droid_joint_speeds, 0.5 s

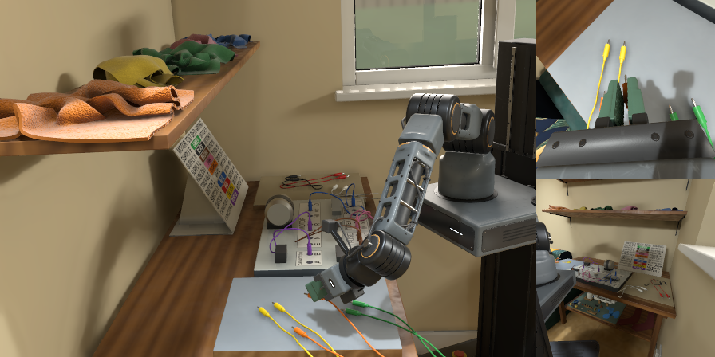R joints -38 65 66 -57 71 -48, 595 223 94, 41 -69 -60, -88 -47 -7, 10. Torso joints 498. Base. Camera 1025 1191 676, -32 -90 -31, -93 35 -6

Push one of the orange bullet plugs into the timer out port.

[0.29, -0.89, 1.29, -0.33, -0.91, 0.55, 1.00, 0.000, 0.000, 0.000, 0.000]
